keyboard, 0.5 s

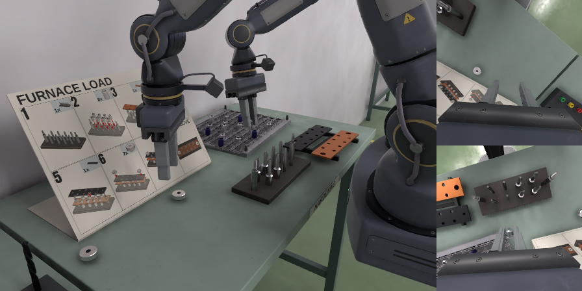R 84 294 860, 14 98 -15, -71 0 -70, 16. L -92 272 549, 0 100 0, -13 0 -99, 44. Base. Camera 418, 0 39 92, 100 1 0

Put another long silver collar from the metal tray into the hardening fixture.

R> d53 f7 s55 q9 x16
